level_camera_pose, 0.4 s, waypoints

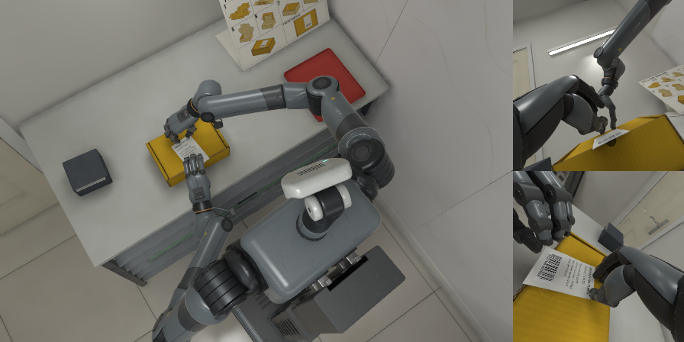R -195 1475 637, -5 100 -2, -92 -6 -39, 20, tips 17 29 123, 25 65 124, 6 66 125, -14 66 121. L -132 1439 535, -14 38 91, 21 91 -35, 17, tips 17 -30 124, 25 -64 125, 6 -64 125, -14 -64 121. Base. Camera 1572, 3 94 33, 100 -4 0
R451869409495600498408494461020t500500500i500500500m500500500r500500500 L467860384486538591521591465017t500500500i500500500m500500500r500500500 B500500500

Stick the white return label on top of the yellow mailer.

R453867408495600498409495459030t498492502m500499500 B500500499
